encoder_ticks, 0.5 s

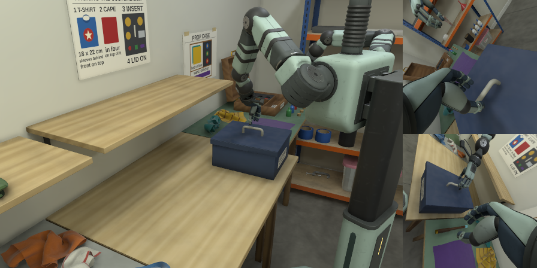R joints 143 72 41 110 51 -31 -108, 436 -293 312, 0 0 -100, 43 90 0, 27, tips 13 19 104, 20 59 105, 6 59 105, -8 33 55. L joints 130 -10 12 108 -27 -1 -56, 446 -16 206, 2 2 -100, -26 97 2, 43, tips 12 -12 105, 18 -67 105, 4 -67 105, -11 -68 102. Torso joints 840. Base. Camera -419 999 693, 71 -59 -39, -64 -77 0
3676,2866,2518,3304,2629,1699,823,27,13,19,104,20,59,105,6,59,105,-8,33,55,3530,1937,2184,3277,1739,2041,1416,43,12,-12,105,18,-67,105,4,-67,105,-11,-68,102,840,0,0,2048

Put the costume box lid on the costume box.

3676,2866,2518,3304,2629,1699,824,27,13,19,104,20,59,105,6,59,105,-8,33,55,3623,1994,2154,3371,1723,2029,1407,63,13,0,105,18,-78,105,4,-79,105,-11,-79,102,840,0,0,2048
